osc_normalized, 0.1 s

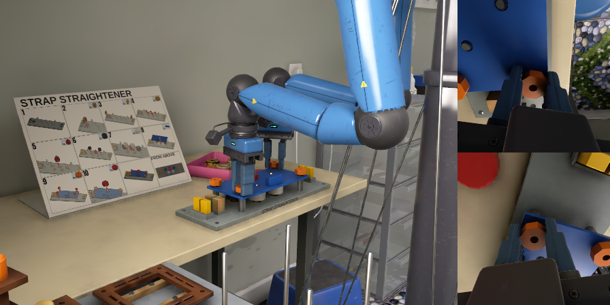R 315 -69 57, 0 0 -100, -98 -22 0, 27. L 295 170 57, 0 0 -100, -86 52 0, 27. Base. Camera -185 1143 404, 46 -86 -24, -88 -47 0

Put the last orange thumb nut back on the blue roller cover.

[0.000, 0.001, 0.000, -0.011, -0.001, -0.334, 1.00, -0.002, -0.001, -0.001, 0.000, 0.000, -0.340, 1.00, 0.000, 0.000, 0.000]
